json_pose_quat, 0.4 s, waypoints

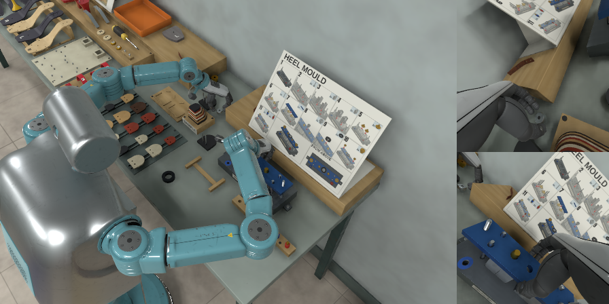R 616 -157 96, -1 1 -100, 100 1 -1, 52, tips 15 13 124, 24 80 126, 6 80 125. L 726 171 36, 0 0 -100, -87 50 0, 29, tips 15 -24 124, 24 -68 125, 7 -69 125. Base. Camera 2 -719 1176, 41 48 -78, 75 -66 -1
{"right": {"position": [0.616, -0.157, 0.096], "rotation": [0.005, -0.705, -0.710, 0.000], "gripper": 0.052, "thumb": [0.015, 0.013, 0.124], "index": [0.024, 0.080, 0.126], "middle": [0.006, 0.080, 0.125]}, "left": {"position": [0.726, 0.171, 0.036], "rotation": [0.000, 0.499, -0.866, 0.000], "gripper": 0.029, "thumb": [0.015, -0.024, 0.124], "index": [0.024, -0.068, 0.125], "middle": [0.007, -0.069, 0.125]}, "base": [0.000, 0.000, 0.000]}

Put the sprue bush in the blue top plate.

{"right": {"position": [0.615, -0.157, 0.098], "rotation": [0.000, -0.704, -0.710, -0.005], "gripper": 0.037, "thumb": [0.015, 0.037, 0.120], "index": [0.023, 0.068, 0.125], "middle": [0.006, 0.067, 0.122]}, "left": {"position": [0.726, 0.170, 0.027], "rotation": [0.001, 0.500, -0.866, 0.003], "gripper": 0.016, "thumb": [0.015, -0.030, 0.124], "index": [0.024, -0.060, 0.125], "middle": [0.007, -0.061, 0.125]}, "base": [0.000, 0.001, 0.000]}
